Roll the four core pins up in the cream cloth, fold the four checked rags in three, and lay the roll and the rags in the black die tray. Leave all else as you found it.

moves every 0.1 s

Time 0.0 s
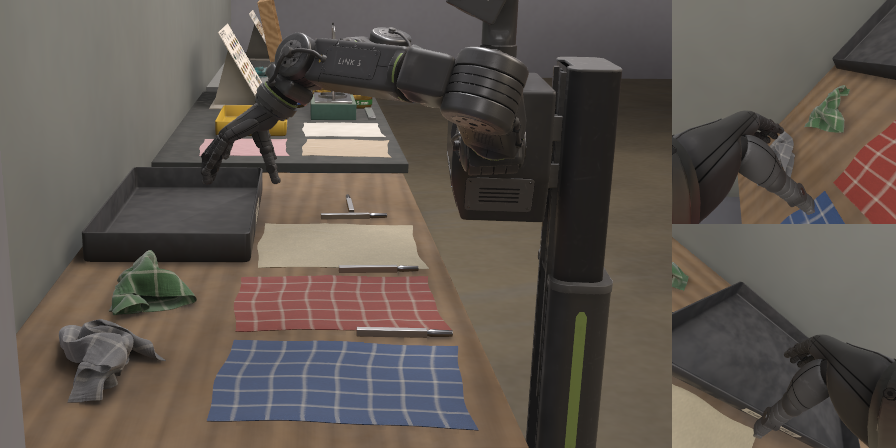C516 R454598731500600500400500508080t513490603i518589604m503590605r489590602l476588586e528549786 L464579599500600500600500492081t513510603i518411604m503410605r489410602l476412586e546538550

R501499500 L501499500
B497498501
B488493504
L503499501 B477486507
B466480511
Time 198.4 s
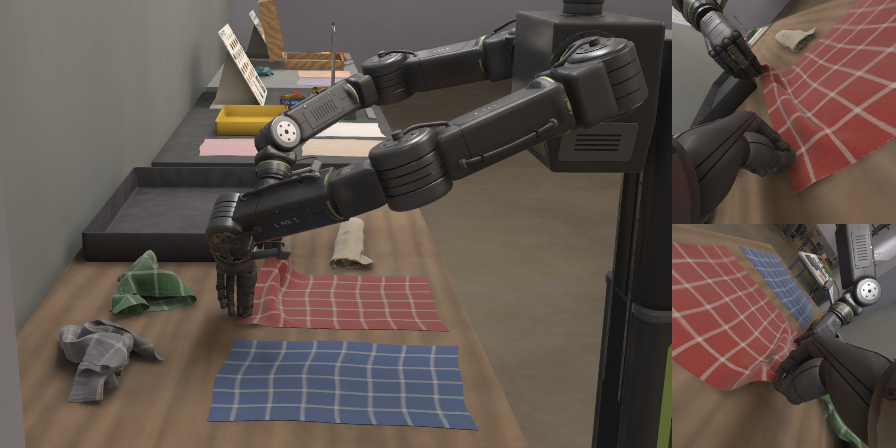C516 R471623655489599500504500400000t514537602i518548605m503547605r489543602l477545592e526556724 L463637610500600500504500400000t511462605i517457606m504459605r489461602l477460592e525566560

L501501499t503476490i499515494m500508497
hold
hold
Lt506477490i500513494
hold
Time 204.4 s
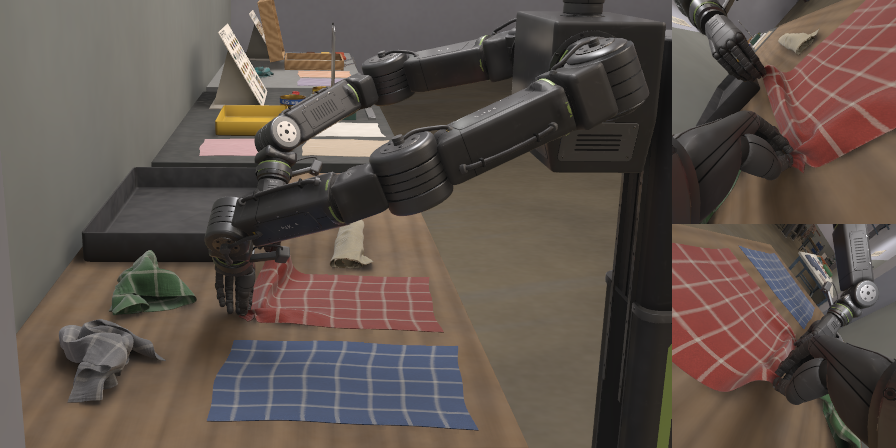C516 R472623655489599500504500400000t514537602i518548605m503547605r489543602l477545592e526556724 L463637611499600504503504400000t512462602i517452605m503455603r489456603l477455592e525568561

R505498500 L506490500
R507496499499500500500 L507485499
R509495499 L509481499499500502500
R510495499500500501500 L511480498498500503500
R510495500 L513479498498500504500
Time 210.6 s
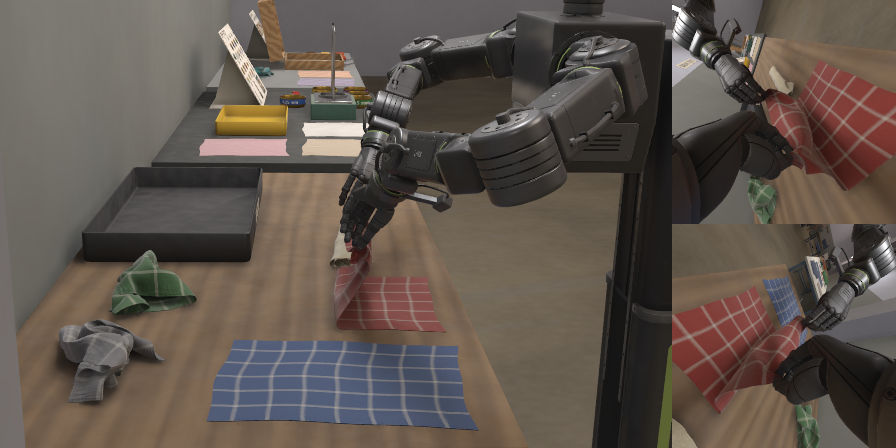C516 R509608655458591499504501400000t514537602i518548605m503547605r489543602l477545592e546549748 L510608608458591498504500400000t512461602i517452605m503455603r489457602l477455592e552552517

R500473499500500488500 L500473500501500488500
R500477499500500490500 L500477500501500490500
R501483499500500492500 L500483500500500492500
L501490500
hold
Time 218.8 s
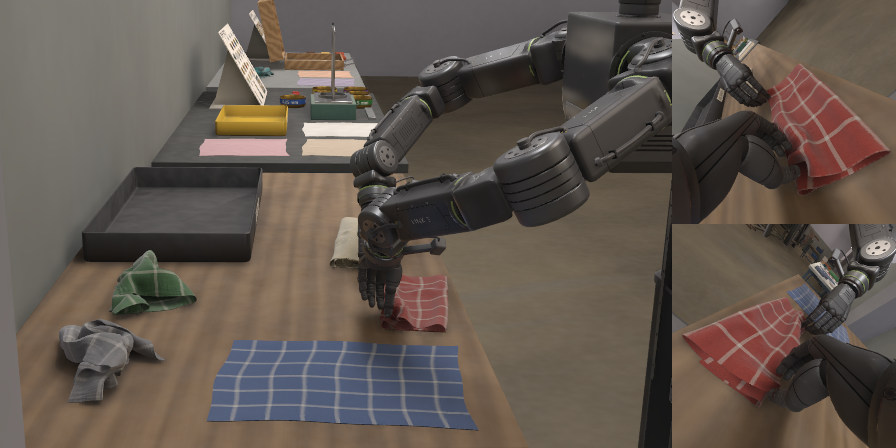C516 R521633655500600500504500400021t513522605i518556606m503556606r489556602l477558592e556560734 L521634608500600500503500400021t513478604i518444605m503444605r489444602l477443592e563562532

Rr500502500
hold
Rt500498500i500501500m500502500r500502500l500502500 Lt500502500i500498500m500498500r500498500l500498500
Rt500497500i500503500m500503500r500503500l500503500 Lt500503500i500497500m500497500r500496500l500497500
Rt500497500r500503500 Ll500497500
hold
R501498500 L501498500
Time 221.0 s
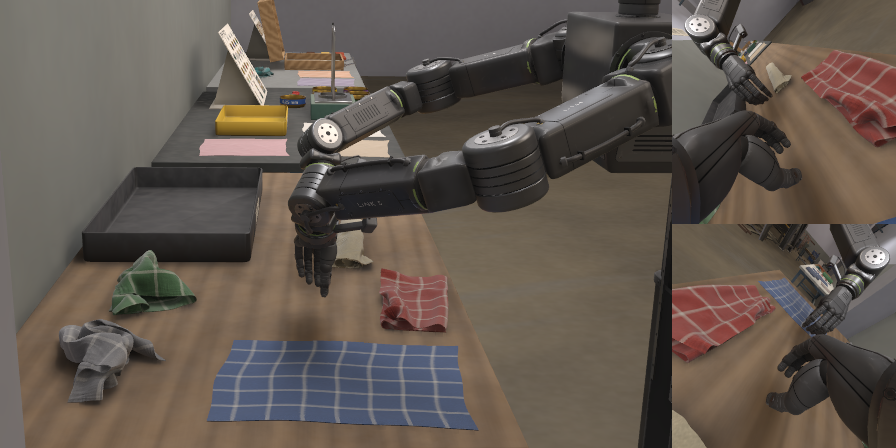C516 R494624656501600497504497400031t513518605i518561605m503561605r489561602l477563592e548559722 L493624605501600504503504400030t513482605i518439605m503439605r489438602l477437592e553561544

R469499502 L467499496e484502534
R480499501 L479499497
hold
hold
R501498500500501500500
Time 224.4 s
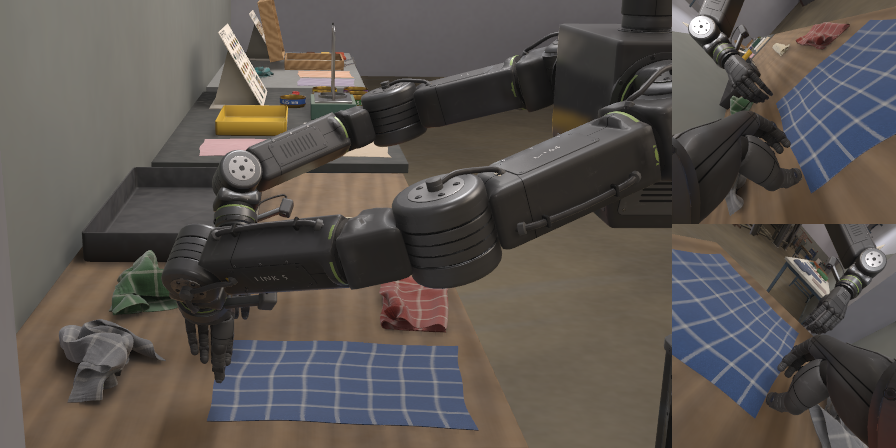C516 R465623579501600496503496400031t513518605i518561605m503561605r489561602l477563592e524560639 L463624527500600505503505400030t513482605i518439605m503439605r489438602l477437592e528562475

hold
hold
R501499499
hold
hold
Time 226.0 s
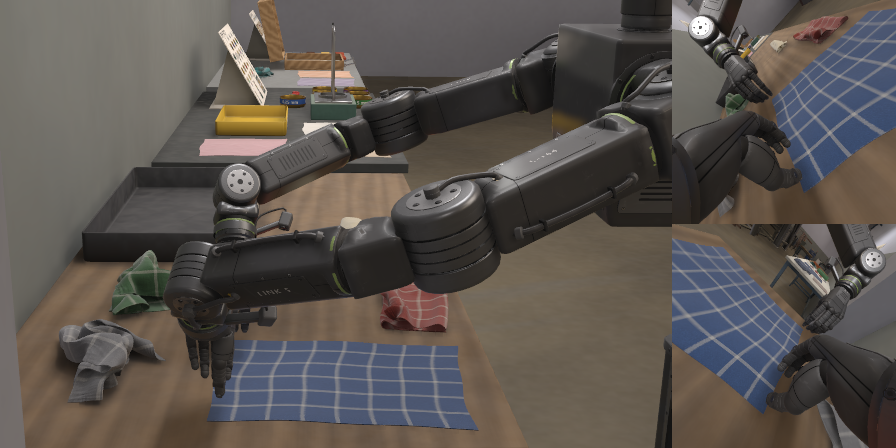C516 R465630580501600496503496400031t513518605i518561605m503561605r489561602l477563592e524564636 L463630527500600504503504400030t513482605i518439605m503439605r489438602l477437592e528565478

R501520500 L501520500
R501516500500500501500 L502517499
R501511500 L502510500
hold
hold
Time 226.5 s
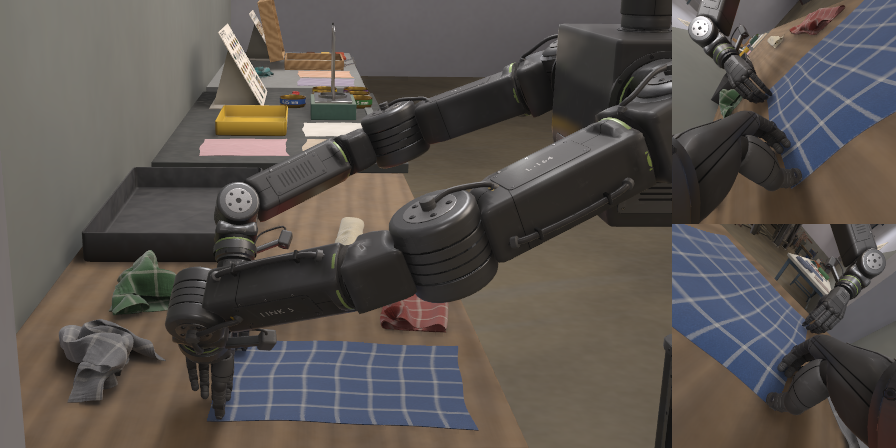C516 R465636580500600496503496400031t513518605i518561605m503561605r489561602l477563592e524567633 L463636527500600504503504400030t513482605i518439605m503439605r489438602l477437592e528568482

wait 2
R502500500 L502500500500499500500
R502502500 L502502500
R502503500499499500500 L502504500
R502504500 L502505500
L501504500
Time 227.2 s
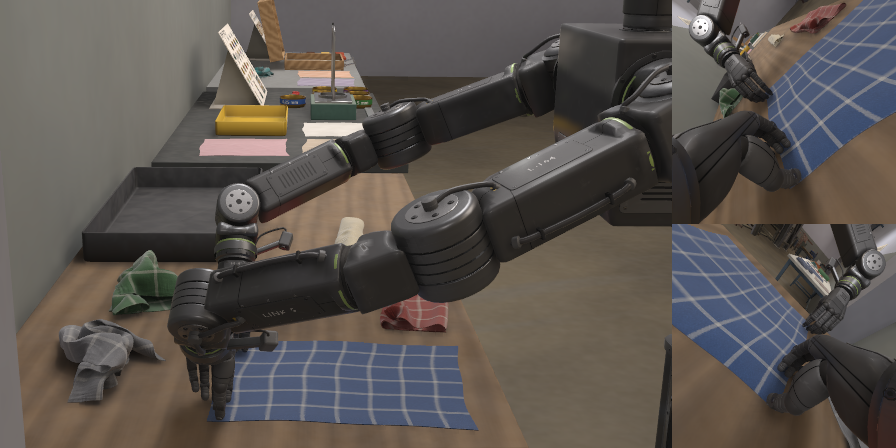C516 R465637580500600495504495400031t512518605i518561605m503561605r489561602l477563592e524568632 L463637527500600504504504400030t512482604i518439605m503439605r489438602l477437592e528569483

L501503500t501501500
hold
R501503500
Rt501503500i500499500r500496500l500496500 Lt501498500i500501500m500501500r500505500l500505500
R502503499t501509498i500495499m500498499r500494500l500494500 L501502501t501491499i500504499m500503499r500506500l500506500
R502503498t501504500i500495500m500496500r500496500l500497500 L501502502t500496500i500504500m500504500r500504500l500503500
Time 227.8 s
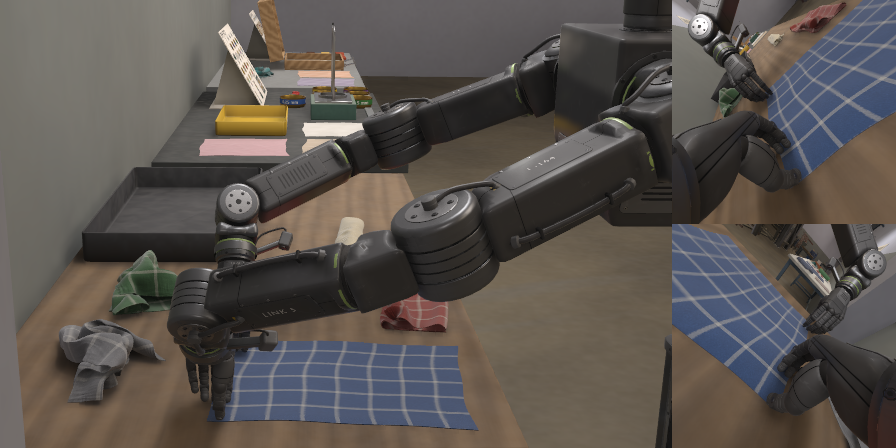C516 R465637580500600496504496400029t512519604i518560605m503561605r489558603l477560592e524568632 L463637527500600504504504400028t512481604i518440605m503440605r489442602l477441592e528569483

R502502497t501506499i500498499m500499500r500497500l500497500 L502502503t500501500i500499500m501500500r500502500l500502500
Rt500499501i500500501m500500501 L502502503t501497500i500502500m500501500r500503500l500503500
R501502497t500502500i500498500m500496500 L502502503t500500501i500501500m500502500r500502500l500502500
R501502497i500497500r500497500l500497500 L502502503t500497501i500504500m500505500r500503500l500503500
R501502497t500503501i500495500m500495500 Lt500497500i500504500
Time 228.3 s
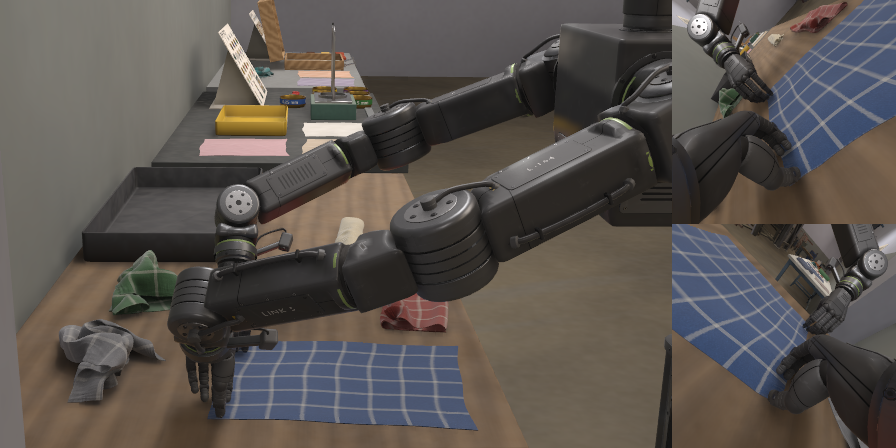C516 R465637579500600495504495400021t512522604i518556605m503556605r489555603l477557592e524568632 L463637528500600504504504400024t512480604i518443605m504444605r489446602l477444592e528569484

R501502497i500496500m500495500r500496500l500495500 L501503503t501494500i500504500m500505500r500504500l500504500
Rt501504500i500496500m500495500 L501503503t501494500i500504500m500504500
R501503497t501506500i500495500m500495500r500496500l500496500 L501502503i500504500m500505500r500505500l500504500
R501503497t501507500m500496500 L501502503t500495500i500504500m500504500
R502502497i500495500m500495500r500494500l500494500 L502502503t500494500i500504500m500505500r500506500l500506500
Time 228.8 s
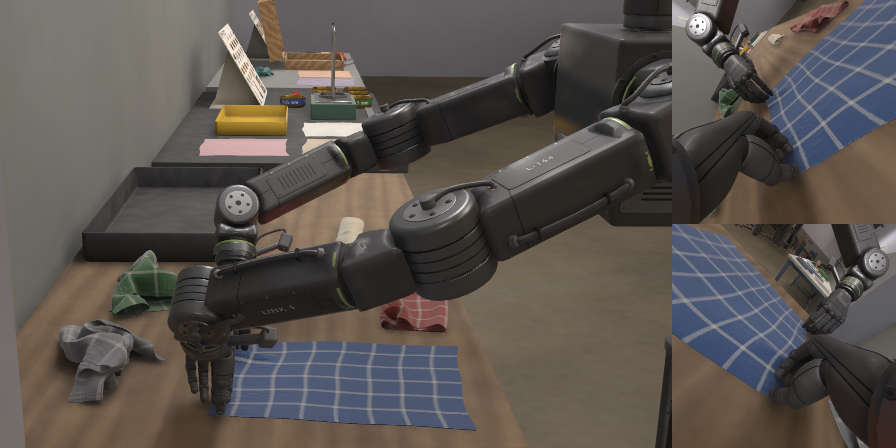C516 R465637578500600495504496400011t512526605i518549605m503549605r489549603l477551592e524568631 L463637529500600504504504400012t512475605i518450605m504451605r489451603l476449592e528569484

R502502497t500506500i500495500m500495500r500494500l500494500 L502503503t500494500i500504500m500505500r500506500l500506500
Rt500507500i500495500m500495500r500494499l500494499 Lt501494500i500504500m500505500r500506500l501506500
Rt500507500i500494500m500495500r500494499l500494499 L502502502t501494500i500505500m500505500r501506499l501506500
R501503499t500507499i500494499m500495500r500494500l500494500 Lt501494500i500505500m500505500r501505499l501505500
Rt500507499i500494498m500495500l500496500 Lt501493500i500505500m500505500
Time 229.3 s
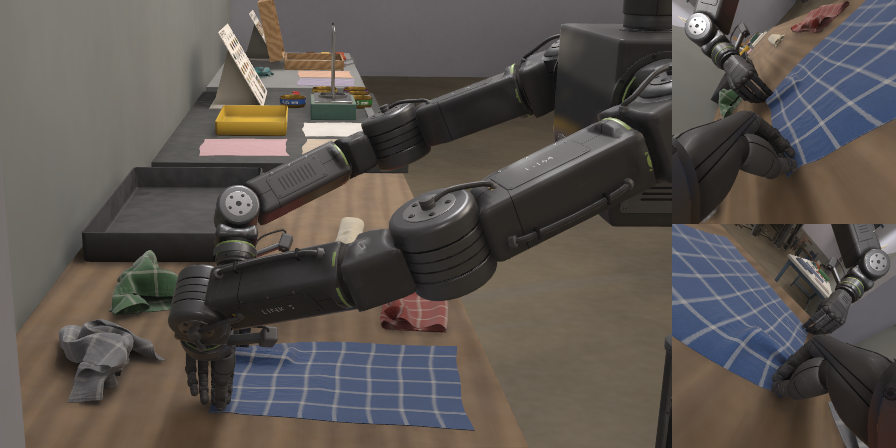C516 R465637577500600495504495400000t512533605i518542606m503542606r489541602l477542592e524568631 L463637530500600504504504400000t512468605i518456606m504458606r490460602l477458592e528569484

Rt500507499i500497499m500498500 Lt501493500i500505499m500504500r500502500
Rt501511496i499494497m500498498 Lt501492499i500505498
Rt502519492i498490496m501496497 L501503500t501488496i499506498m500504498
Rt503524489i498486494m501494497 Lt503478492i498510496m500506497
Rt504522490m501494497 Lt504472488i498512494m501507496
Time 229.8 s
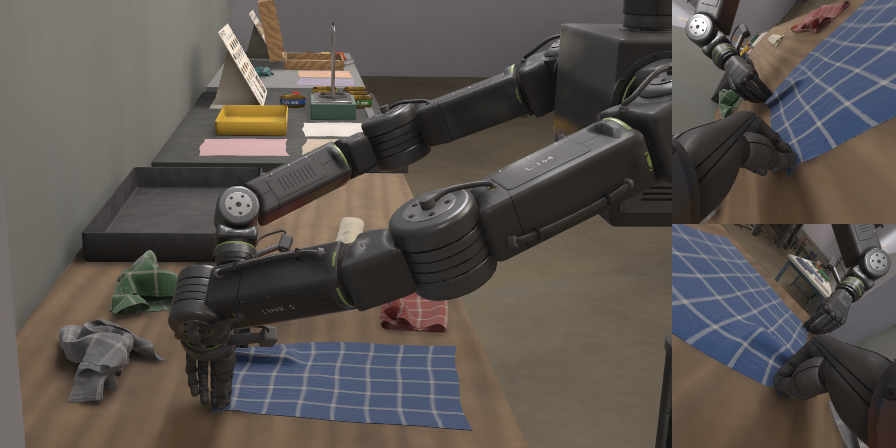C516 R465637577500600495504495400000t511538604i516542605m504540605r489538602l477540592e524568631 L463637530500600504504504400000t511465605i517460605m503461606r490462602l477460592e527569485

hold
Li500513494
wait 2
Lt502476490
R502501501501501499500t503513494i498493497m500498498r500503500l499503500 Lt501484494i499509496m498502498r500497500l499498500
R502501502t502504498i499499499m500501499r500504500l500504500 L503502499t500494497i500504498m498499499r500496500l500497500
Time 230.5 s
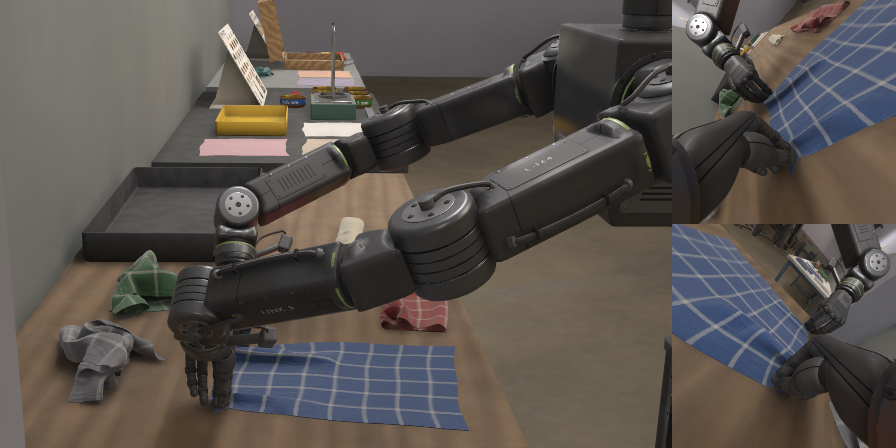C516 R465637577500600495504495400000t511538604i518541605m504540605r489539602l477540592e524568631 L463637530500600504504504400000t513462605i518457606m505462605r490461602l477459592e527569485

R501501502t501492501i500508501m500509501r500508500l499512501 L502502498t500507499i500493500m499491500r500491500l499490500
R501501503t502496500i500506501m500504500r500505500l499504500 L502502497t500503499i499500499m499496500r500497500l500496500
R501501503t502490501i500507500m500509501r500508500l500506500 L502501497t500509499i499495499m499492500r500493500l500495500
R501501504t502494501i500504500m500504501r500503500l501501500 L502501497t500508500i499497500m499496501r500497500l500498500
Rt502488500i500512499m500508500r500507500l500506500 L502501497t500514500i499490500m500489501r500492500l500493500
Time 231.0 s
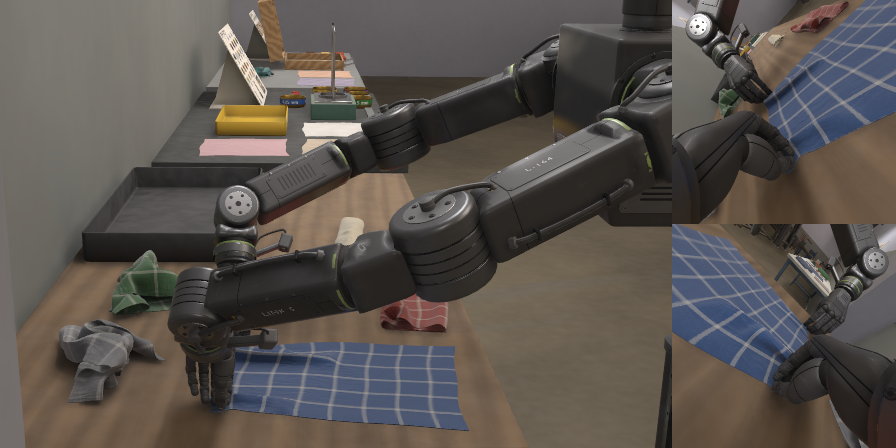C516 R465637578501600496503496400001t512532604i517545606m503548605r489547602l476549592e524568631 L463637530500600504504504400000t512465603i518454605m503455604r490454602l477452592e528569484

R501501503t500495500i500507498m500502500r500502500l500503500 L502500497i500492501m500492501r500496500l500495500
R501500503t500490500i500512498m500507500r500507500l500507500 L502500497t500516500i500487500m500486500r500492500l501493500
R501500504i500507499r500504500 L502500497t500511501l500494500
R501500504t500488500i500506501m500510500r500508500l500508500 L502500497t501511501i500489500m500488500r500493500l500493500
R501500504t500490500 Lt501510501r500493500l500493500
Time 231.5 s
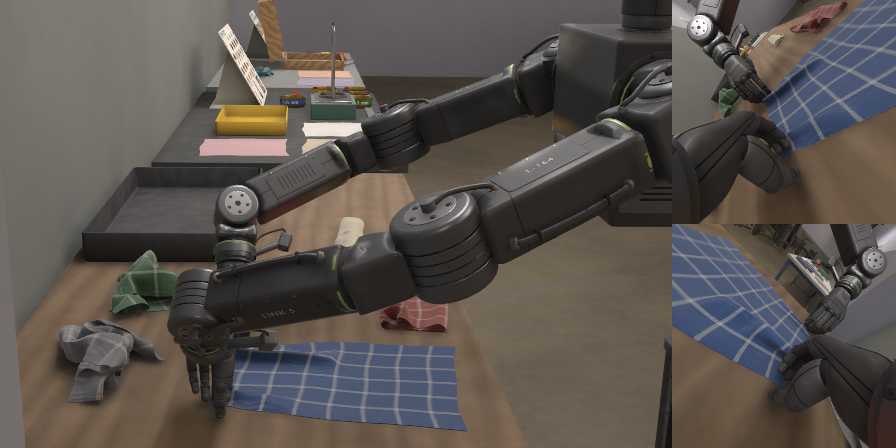C516 R465637579501600496503496400022t513522604i518558604m504556605r489554602l477556592e524568632 L463637528500600504504504400028t513481603i517441605m503441604r490444602l477443592e528569483

Rt499489500i500502501r500506500l500506500 L501500497t501510501i500499501m500499501r500495500
R501499502m500501500 L501500497
R501499502501500500500 L501500497499500500500t500505500i500503500m500503500
R501500501 Lt499503501m500502500
R502500500502500501500t500500501 L502500499498500500500t499501501
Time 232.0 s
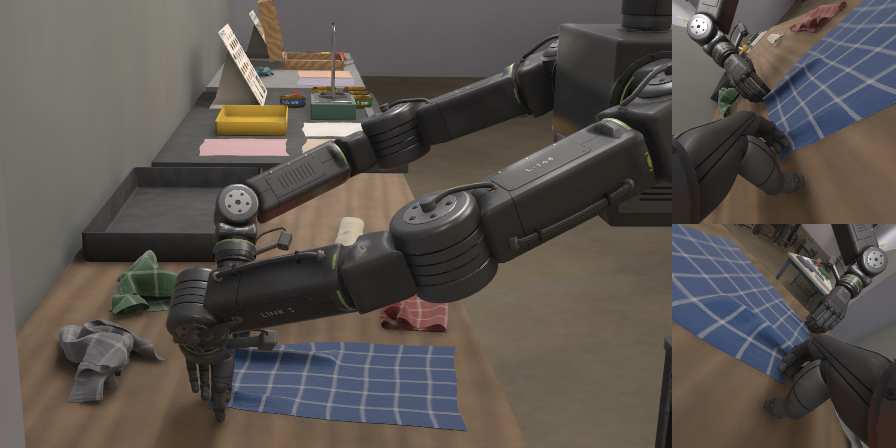C516 R465637580501600497503497400037t512511604i518560605m503561605r489561602l477563592e524568632 L463637528500600503504503400037t514488604i517439605m503438605r490438602l477437592e528569483

R502499499502500501500t500502500 L502500499498500500500t499500501
Rt500503500 Lt498499500
Rt500504500
Rt500504500 Lt498498500
Rt500504500 L502500500
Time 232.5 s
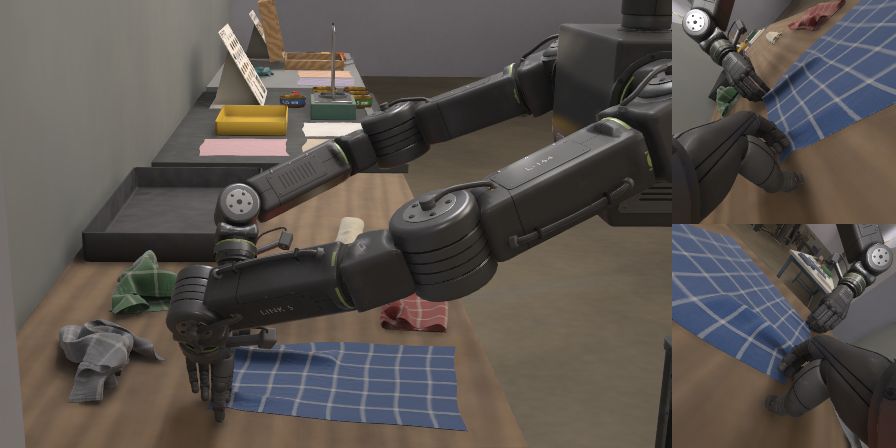C516 R465637580500600498503498400033t512515604i518560605m503561605r489561602l477563592e524567633 L463637527500600502504502400035t512486605i517439605m503439605r490438602l477437592e528568483

Lt499497500
hold
R501500500 Lt500496500
hold
Lt500496500
hold
R501500500503500500500 L502501500498500500500
R501500500506500500500 L502501501494501500500t501497500
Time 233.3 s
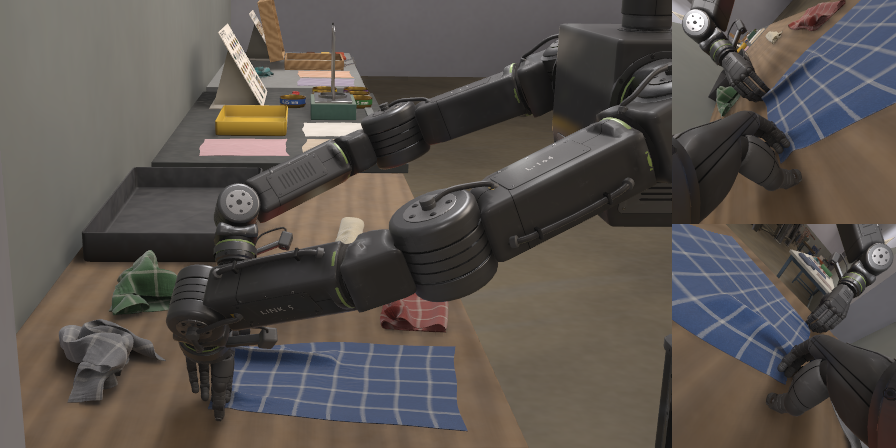C516 R465637580500600499503499400030t513518604i518560605m504561605r489561602l477563592e524567632 L463637527500600501504501400031t512483605i517439605m503439605r490438602l477437592e528568483

R501500500507500500500 L502501501493501500500
R501501500m500500501 Lt501500499
R501501500503500500500
Ri500501501 L502501499t500502500i501500501
R501502503
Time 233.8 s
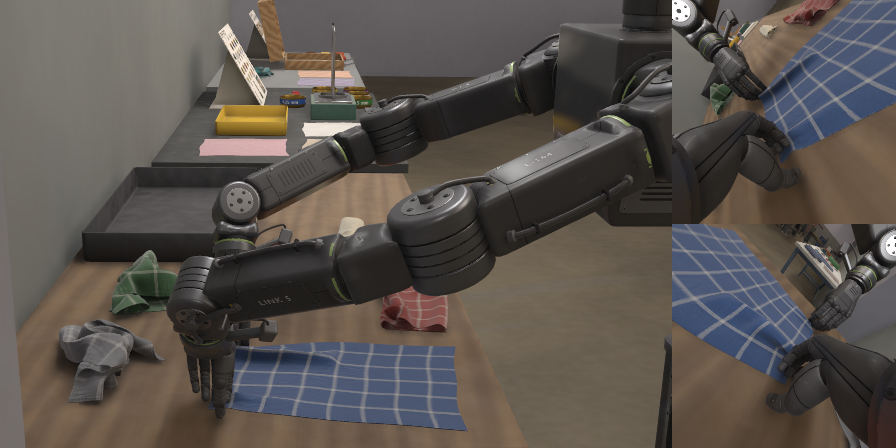C516 R465637580500600505503505400030t513518604i518561605m504561605r489561602l477563592e523566631 L463637528500600496503496400030t513481604i517439605m503439605r490438602l477437592e527567484

R501502506 L502501498
R501502509 L502501497
R501501511 L502501496m501500500
R501501512i500498500 L501501496
R501501512 L501501495
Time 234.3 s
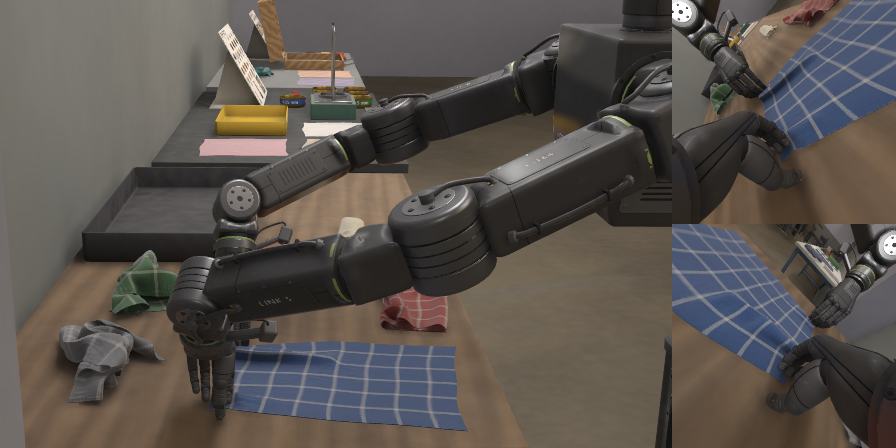C516 R465637583500600505503505400032t513518604i518563606m504561606r489561602l477563592e524566633 L463637527500600496503496400031t513482605i518438606m504439605r490438602l477437592e527567483

R501501512m499500500 L501501495m499500500
R501501512i500498499 L502500495m499500500
R501501512 L502500496
R501500511 L502501496i500501499
R501500509m500501500
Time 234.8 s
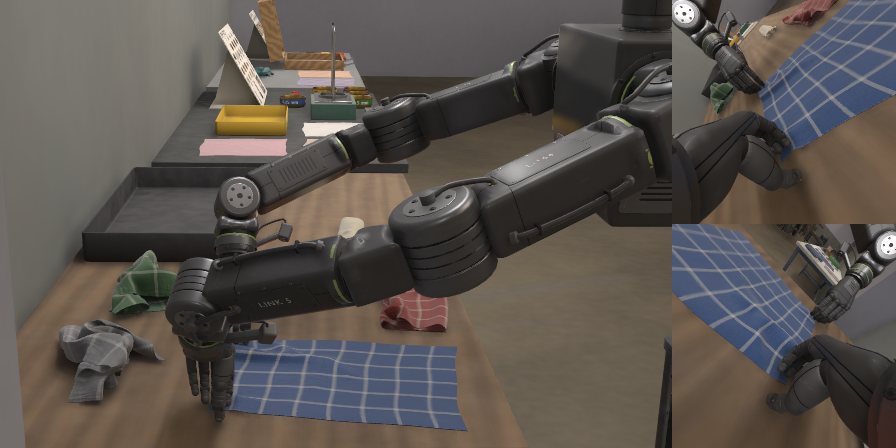C516 R464637588500600505503505400030t513518604i518560605m503561605r489561602l477563592e525566636 L463637525500600495503495400031t513482605i518439606m503439605r490438602l477437592e528567482

Ri500501500
L501500498
Rm501500500
hold
hold
hold
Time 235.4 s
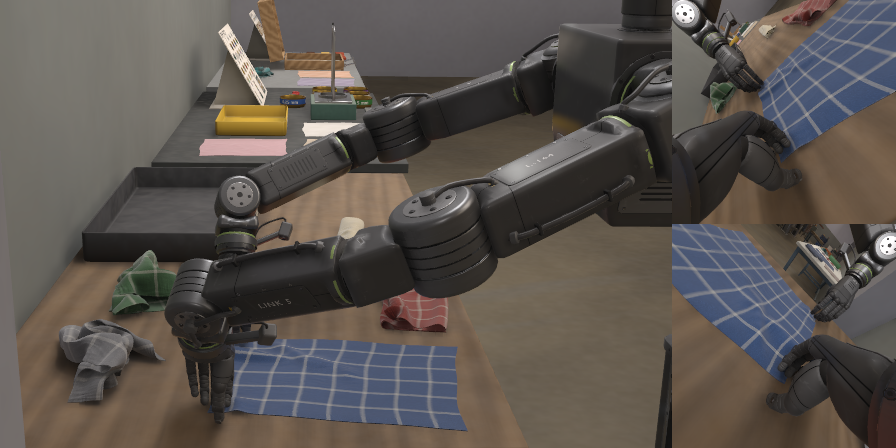C516 R464637589500600505503505400031t513518604i518561605m504561605r489561602l477563592e525566636 L463637525500600495503495400031t513482605i518439605m503439605r490438602l477437592e528567482

R501496500 L502496500
R501493499499500500500i500500501 L502493500500499500500i499500501
R502492498498499500500 L501492502501499500500
R502493496 L501493504502499500500
R503496492498500501500 L501495509
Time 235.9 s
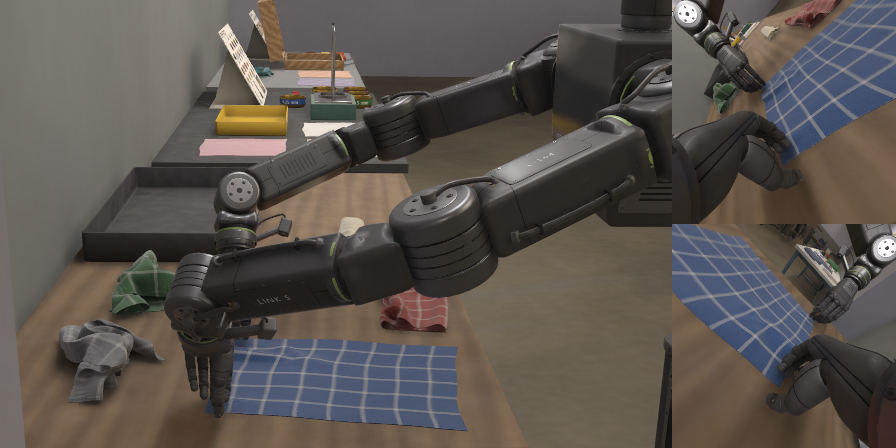C516 R464635588500600504504504400031t513518604i518561606m504561605r489561602l477563592e525565637 L463635525500600496504496400031t513482605i517439606m503439605r490438602l477437592e528566481

R503498488498500501500i500500499 L501497513502500500500i501500500
R503499485497500500500 L501499516502500500500
R503499484 L500500516502500500500
R502501487498500500500 L501501514502500500500
R502502490 L501502510
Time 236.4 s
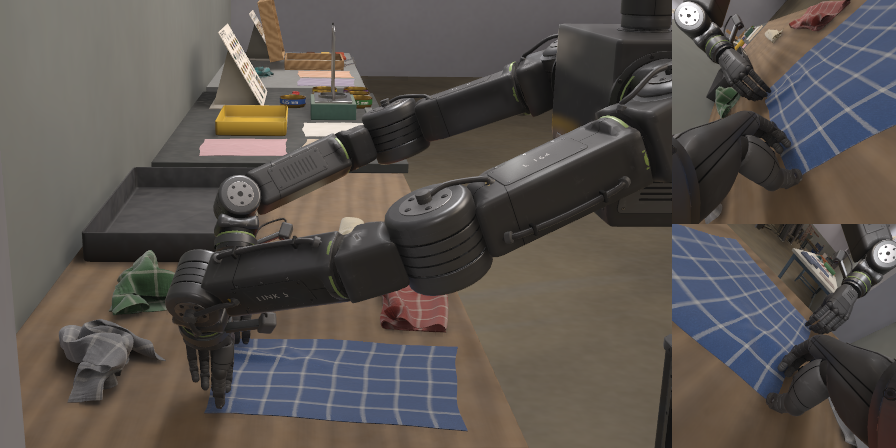C516 R465635582500600501504501400031t513518604i518561605m504561605r489561602l477563592e525566635 L463635532500600499504499400031t513482605i518439606m503439605r490438602l477437592e527567484

R502505494 L502505506
R502507497 L502507503
hold
hold
hold
R502500500
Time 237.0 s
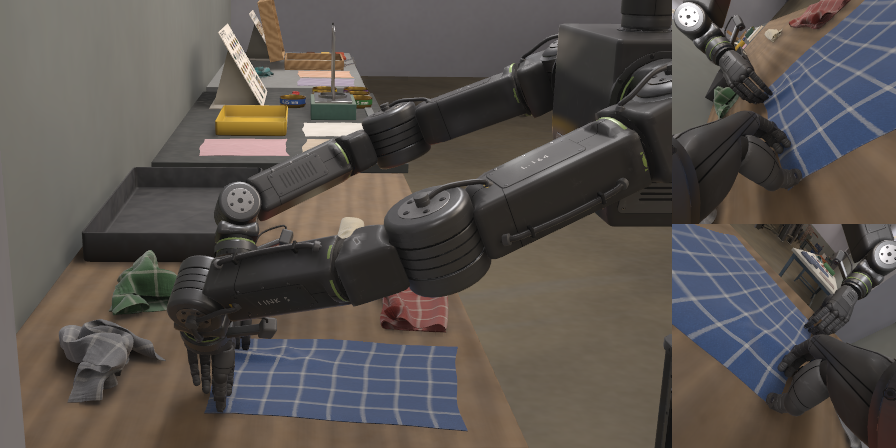C516 R465637581500600500504500400031t512518604i518561605m504561605r489561602l477563592e525568633 L463637533500600500504499400031t513482605i518439606m503439605r490438602l477437592e527569486

Li499500499
hold
R501501500 L501501500
R501502500 L501502500501500500500
R501502500499501500500m499500500
hold
R501503500t501500501 L501503500
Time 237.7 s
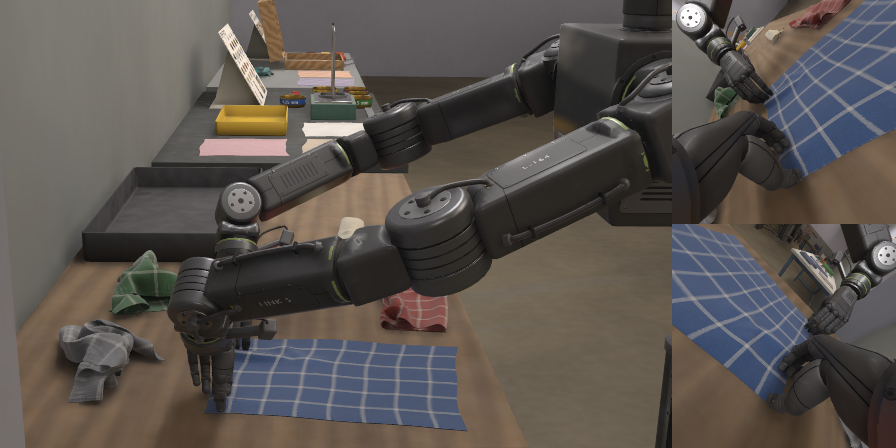C516 R465637581500600500503500400031t512517604i518561605m503561605r489561602l477563592e525568633 L463637533500600500504500400031t513482605i517439605m503439605r490438602l477437592e527569487

Rm500500501
hold
R501503500 L501502500m501500501
hold
R501502500
L502503500
Lt499500500m500499501
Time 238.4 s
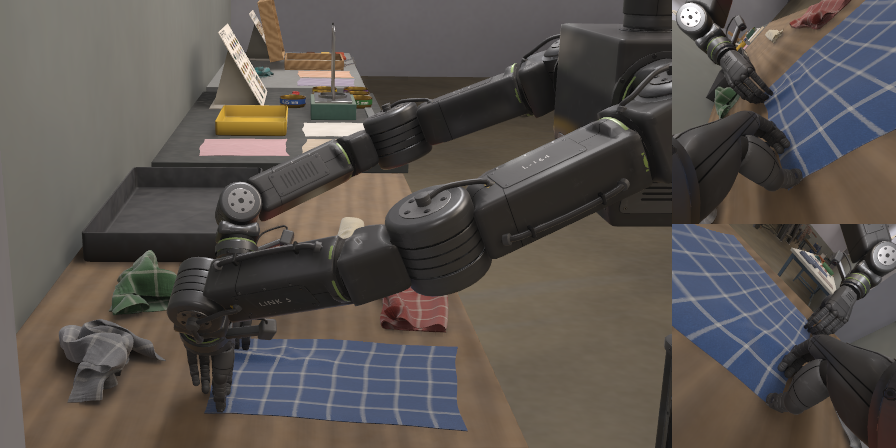C516 R465637581500600500503500400031t512517605i518561605m503561606r489561602l477563592e525568633 L462637533500600500504500400031t513483605i517439605m504440605r490438602l477437592e527569488

Rt501500500 Lm500498500
Rm501501500
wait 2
R501503500501500499500
L501502500500501501500m499499501
R501503499501499499500t501502500r500496500l500496500 Lt500499500i501499501r500504500l500503500
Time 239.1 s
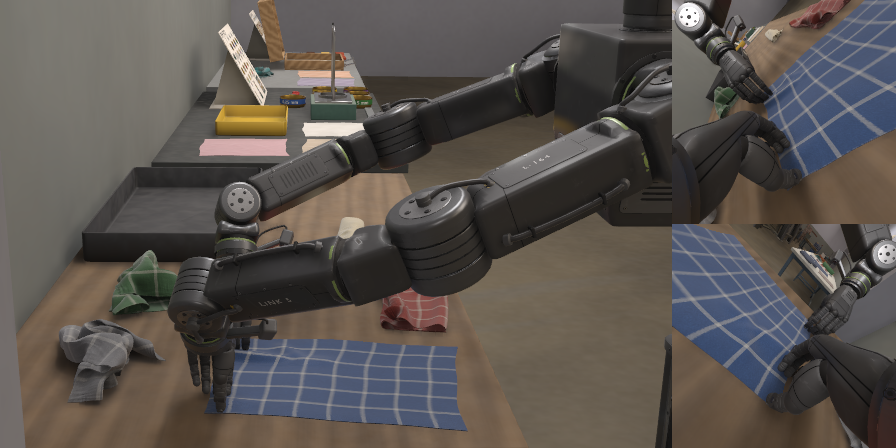C516 R465637581500600500503500400031t512518605i518561605m504561605r489561602l477563592e524568633 L463637533500600500504500400031t513482604i517439605m504439605r490438602l477437592e527569487

R502502498t501510498i500497500m500498500r500495500l500495500 L501502501t501491499i500503500m500501500r500505500l500504500
Rt502518496i500493499m500496499 L501502502t501483496i500507499m500504499
R502503497t502522493i500490498m500494498r500497500l500497500 L501503503t502478494i500511498m500506499r500503500l500503500
R501502497t501516495i500491498m500494499r500497500l500497500 L502502503i500510498m500506499r500503500l500503500
R501502497i500493499r500497500l500497500 L502501503499500500500i500508498m500505499r500503500l500504500
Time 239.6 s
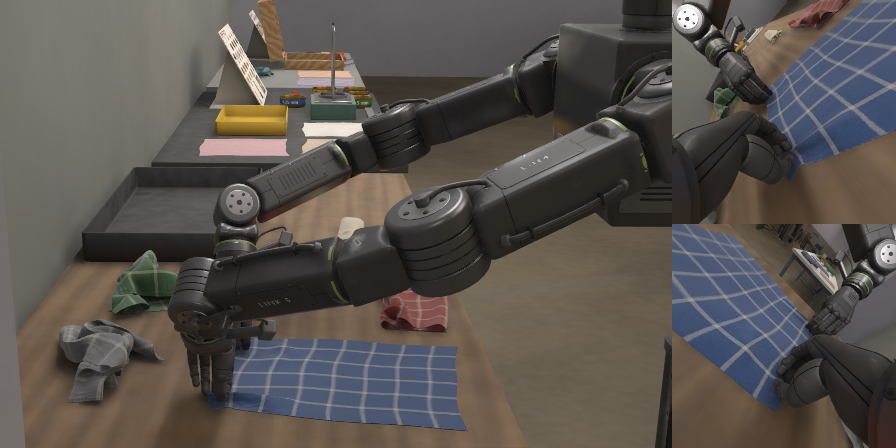C516 R465637580501600501504500400003t514538599i518553603m504555603r489556602l477558592e524568632 L462637534499600500503500400004t514463600i517447604m503445604r490444602l477442592e527569488

R501501497t500504499i500495499m500497500r500497500l500496500 L502501503t500495499i500506499m500504500r500504500l500504500
R501499500t498486506i500504502m499502502r500497500 L501499500500500500500t500495499i500506499m500503500r500504500l500504500
Rt498487506i500501502m499499502 Li500506499m500503500
Rl500499500 Lt500494498m500504500r500503500l500503500
Rt500500501i500502501m500501501r500497500l500497500 L502500499t500493497i500508497m500504499r500503500l500503500
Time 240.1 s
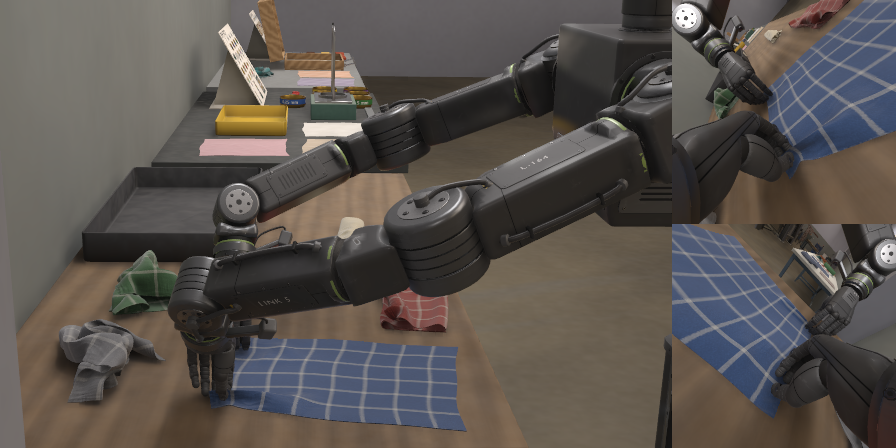C516 R465637580501600501504500400009t512530604i518551605m503551605r489552602l477554592e524568632 L462637534500600500503500400000t515461600i518449604m503448604r490449602l477448592e527569488

Rt501511497i500496499m500499500r500496500l500496500 Lm500504499r500503500
Rt502518493i500492497m500497498 Lt500492497i499508498m500504499l500502500
Rt502514495i500493498m500497499l500498500
Rt499491503i500503501m500501501r500501500l500501500 Lr500501500
Rt499494504i500499502m500498502r500494500l500494500 Lt500491497i500509497m500505499r500501500l500502500
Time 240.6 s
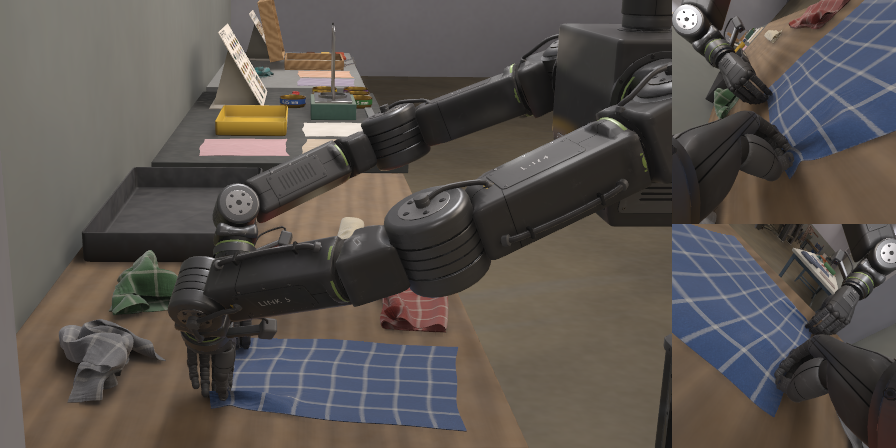C516 R465637580501600501504501400000t513540601i518548604m503549604r489548602l477550592e524568632 L463637534500600500503500400000t514461601i517449605m503449604r490452602l477451592e527569487

Ri500499501m500497501 L501501500t501491496i500510497r500502500
Rt500501501i500497501m500496501 L501502500
R501502500t500504500i500495500m500495500r500494499l500494499 Lt501490496m501505498
Rt500505500i500495500m500495500
Rt500505500i500494499m500494500 L501503499
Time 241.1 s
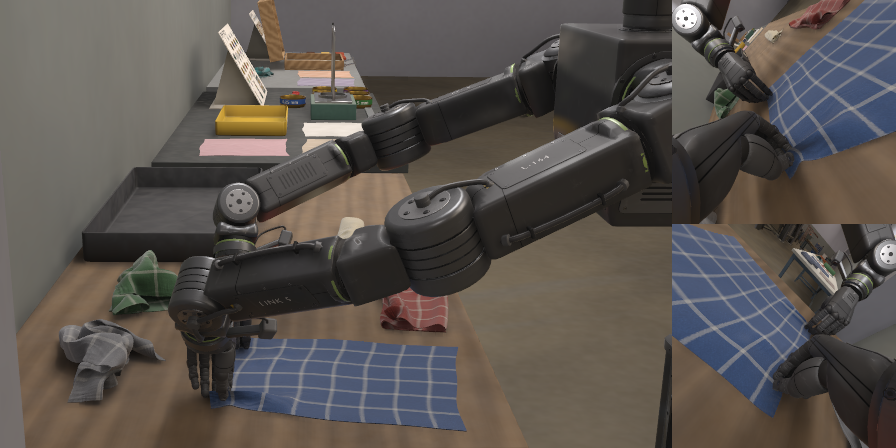C516 R465637579501600500504500400000t512536605i518545606m503546606r489539602l477541592e524568631 L463637534499600500503500400000t514461601i517450605m504450605r490454602l477452592e527569488

R501503501i500493498m500500499 Li500511496m500506498r500501500l500501500
Rt501508498m501496499
Rt502516494i499490496m501494498
Rt503523490i498487494m501492497
Rt504523490m500492497 L502502499
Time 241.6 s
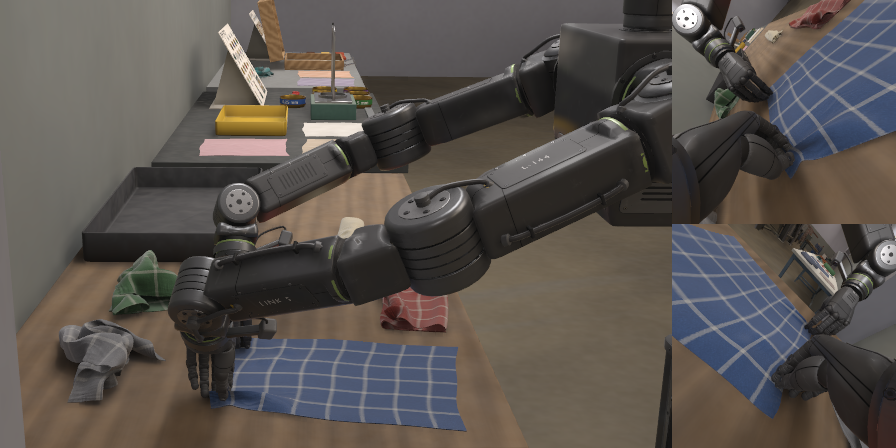C516 R465637579500600500504500400000t511541604i519542605m504544605r489538602l477540591e524568631 L462637534499600501503501400000t515461601i518450605m504450605r490455602l477453592e527569488

hold
Ri499488495 L502503499
hold
hold
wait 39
R501500501
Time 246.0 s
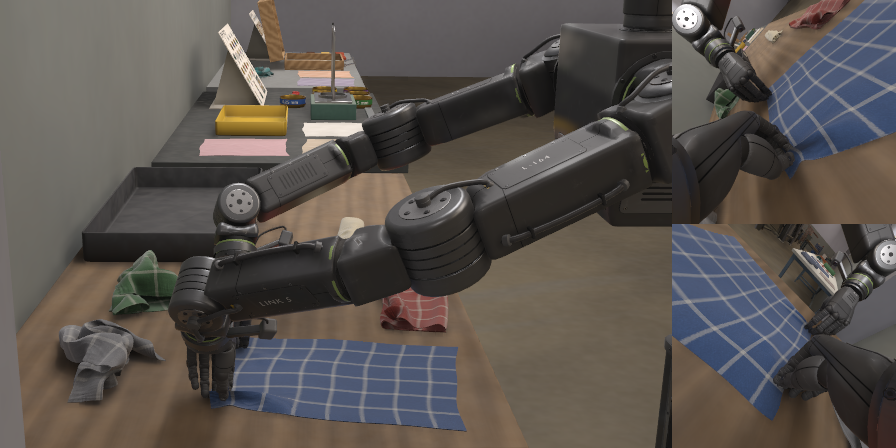C516 R465637579500600500504500400000t509542603i516542605m502544606r489538602l477540591e524568631 L462637534499600501503501400000t515461601i518450605m504450605r490455602l477453592e527569488

R501496501
R501493502499500500500t505512495i501491496m501495497r500503501l500502501
R501492502498501500500t504502499i501495498m501496498l500503501
R501492502t504489501i501506500m501503499r499510501l500510501
R501495502t503494501i501503501m501499500r500503500l500504500
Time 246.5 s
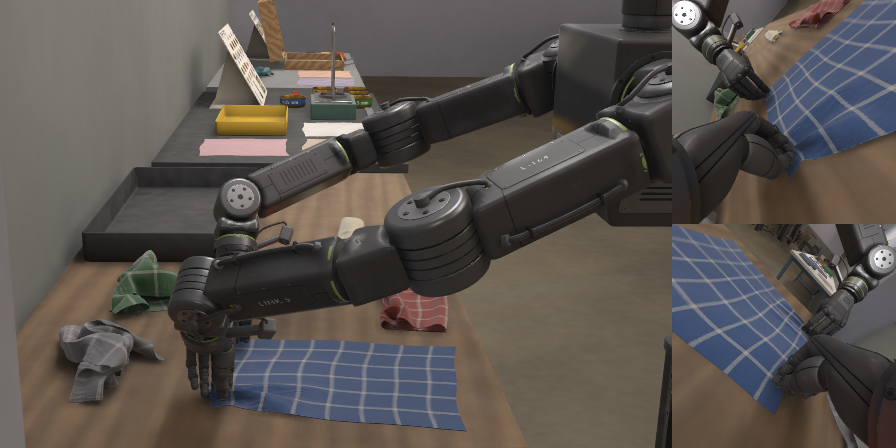C516 R465635580501600499504499400000t509541604i517541605m502544606r489541603l477542592e525567634 L462637534500600501503501400000t515461601i518450605m504450605r490455602l477453592e527569488

R500497502t503490501i501506501m501504500r501507500l500506500
R500499503t502496501i500502500m501501500r501502499l500501499
R501499503t501492500i500506499m501507500r501507500l500505499
Rt500499500i500501500m500501500r500501500l500502500
Rt500494500i500506500m500506500r500506500l500507500
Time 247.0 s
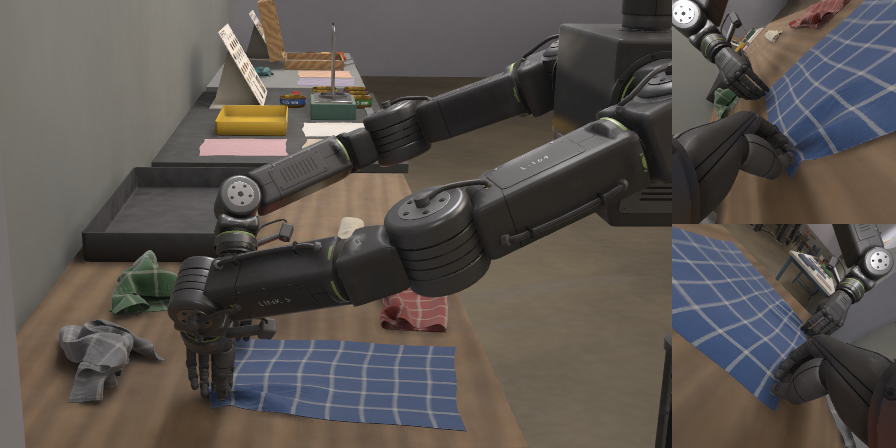C516 R465634581501600499503499400007t513530605i518549605m504550606r490550602l477550591e525567635 L462637534500600501503501400000t515461601i518450605m504450605r490455602l477453592e527569488

R501500501t500498500i500502500m500501500r500501500l500503500
R501501500t500493500i500507500m500507500r500507500l500507500
R501502500t500489500i500511500m500511500r500510500l500510500
R501504500t500486500i500513500m500513500r500510500l500512500
R501505500r500510500l500510500
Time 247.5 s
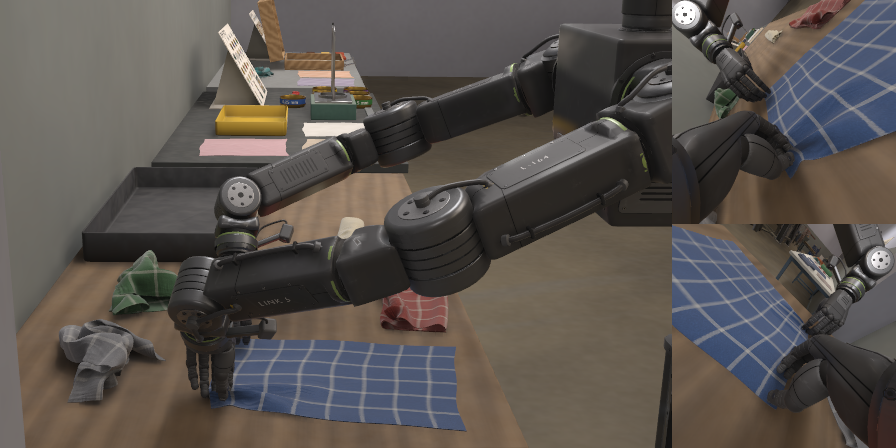C516 R465635582501600499503499400029t512519605i518560606m503561606r490560602l477562592e525568634 L462637534500600501503501400000t515461601i518450605m504450605r490455602l477453592e527569488

R501505500l500505500
R501504499
hold
hold
hold
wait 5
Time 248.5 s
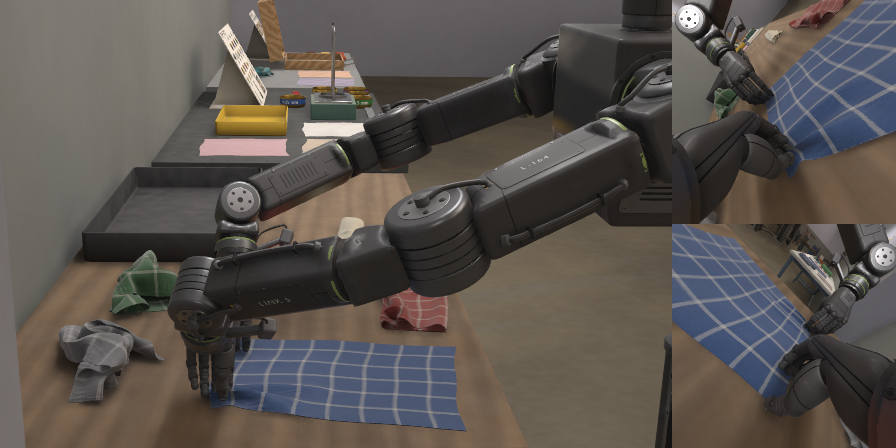C516 R465637582501600499503499400039t512513605i518565606m503565606r490566602l477567592e525568634 L462637534500600501503501400000t515461601i518450605m504450605r490455602l477453592e527569488

R500501499
R501503498499500501500
R501505497
R501506498m500501500
R501505499t500501500
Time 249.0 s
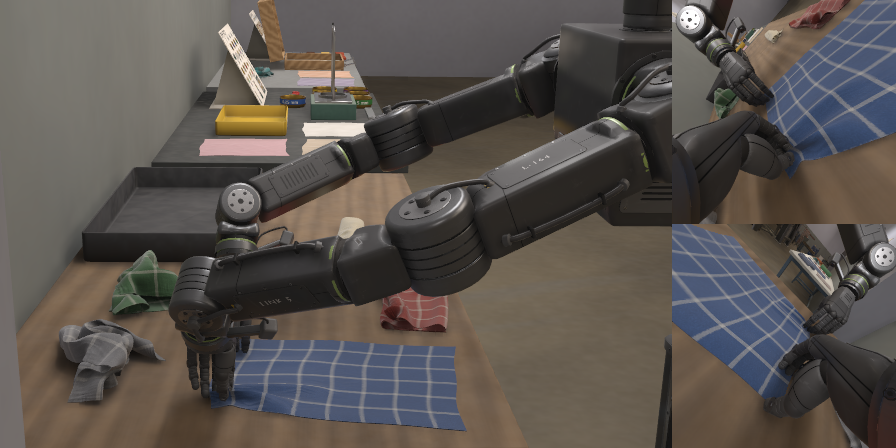C516 R465637581499600498503498400041t512511605i518565605m504564605r490566602l477567592e525569633 L463637534499600500503500400000t515461601i518450605m504451605r490455602l477453592e527569488

Rt500502500m500502500
R501504500t500503500
R501503500
R502503499t500502500i500499500m500501500r500496500l500496500
R502503498t500507499i500496499m500499500r500493500l500494500
R502503497t501513498i500493499m500497500r500494500
R502503496499499500500t501521496i500491498m500495499
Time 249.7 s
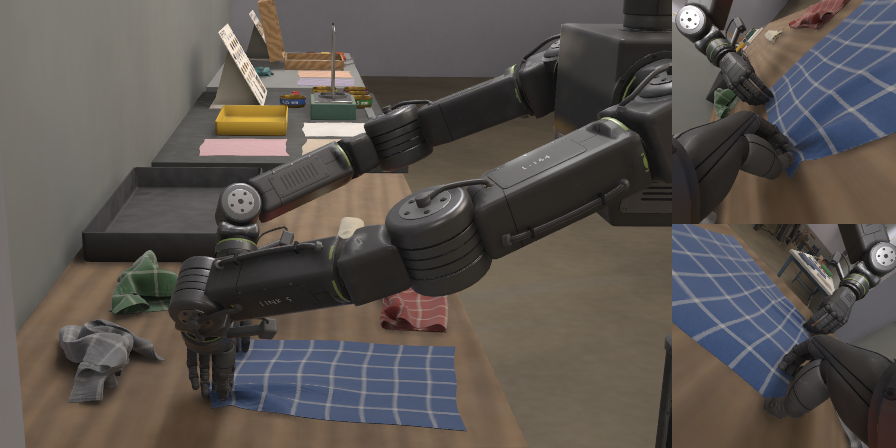C516 R465637581500600498503498400040t512512604i518563605m504565605r490561602l477563592e525569633 L463637534500600500503500400000t515461601i518450605m504451605r490455602l477453592e527569488

R502503495t501518497i500493499r500498500l500498500
R501503496t501517496i500491498m500494499r500496500l500496500
R501502497i500492499m500494500r500495500l500495500
R501503497t501508498i500492499m500495500r500495500l500495500
R502503497499500500500i500494499m500496500r500496500l500495500
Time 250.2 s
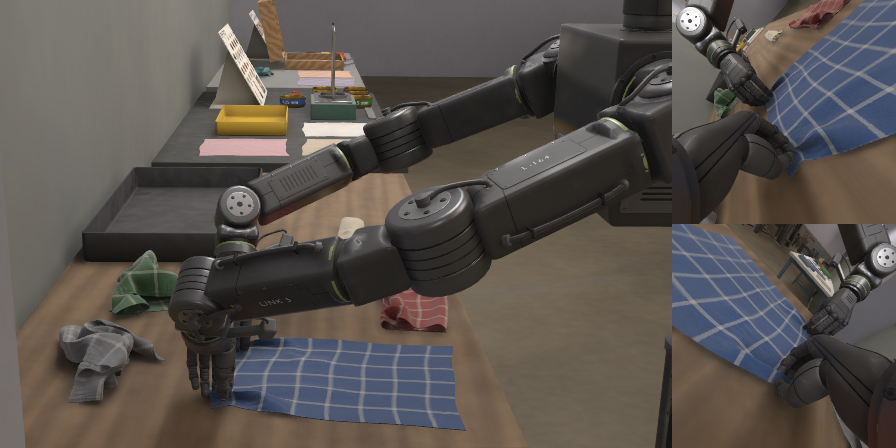C516 R465638579500600497504497400004t514537600i518551603m504555603r490555602l477557592e525570631 L463637534500600501503501400000t515461601i518450605m504451605r490455602l477453592e527569488

R502503497t500504499i500494499m500496500r500496500l500495500
R502503497t500505498i499494499m500496500r500496500
R501504497t500506498l500497500 Lt500489495
R501504496t500507498i500494499m500497500r500497500l500498500
R501504496t501508497i500494498m500497500l500498500
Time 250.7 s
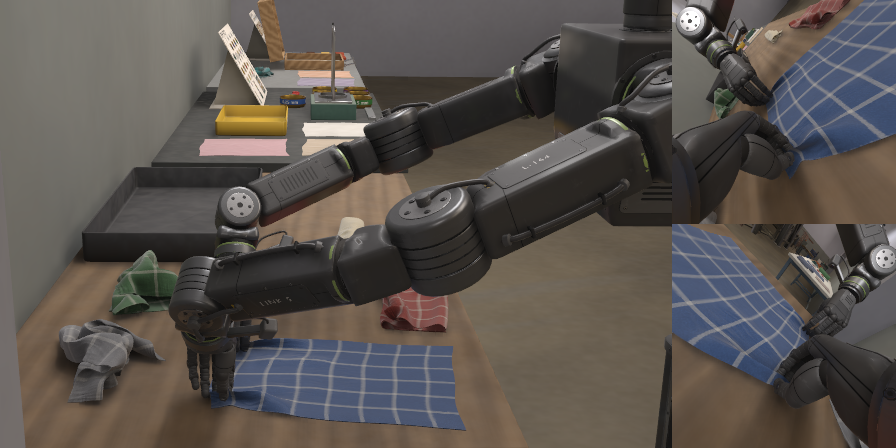C516 R465638578499600496504496400001t514536601i517548603m504551603r490550602l477551592e525570631 L463637534499600500503500400000t515461601i518450605m504451605r490455602l477453592e527569488

R502504496t501509497i500494498m500497500r500498500l500498500
R502503497i500493498m500497500r500498500l500498500
Rl500498500
Rt500510497i500492498r500498500l500498500
R502504500t500510496m500498499r500498500
